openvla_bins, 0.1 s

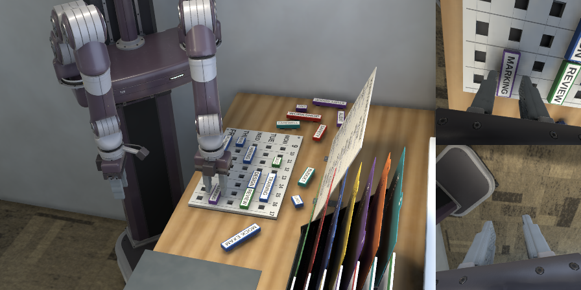R -272 123 1615, 8 80 59, -2 59 -81, 42. L -5 123 1656, 8 80 59, 95 11 -29, 35. Base. Camera 1106, -8 -80 -59

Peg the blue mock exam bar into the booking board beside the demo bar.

128 128 128 128 128 128 114 133 132 115 129 137 135 114 128 128 128
